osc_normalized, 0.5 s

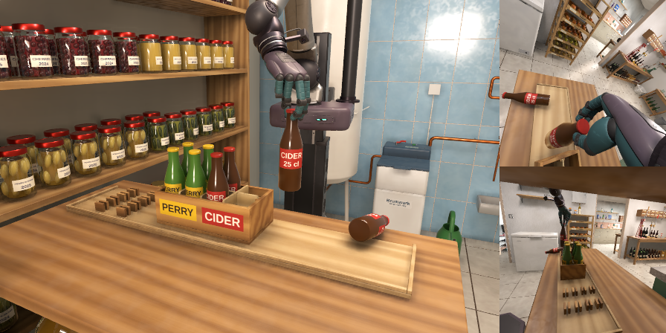R 598 82 296, 0 0 -100, 68 74 0, 19, tips 15 28 124, 24 62 126, 6 63 125, -10 42 56, -22 42 51. Camera 1387 251 410, -91 -31 -28, -32 95 0

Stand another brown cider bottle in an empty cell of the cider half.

[-0.019, -0.446, -0.019, 0.000, 0.000, 0.000, 0.91, 0.000, 0.000, 0.000, 0.000, 0.000, 0.000, 0.000, 0.000, 0.000, 0.000, 0.000, 0.000, 0.000, 0.000, 0.000]
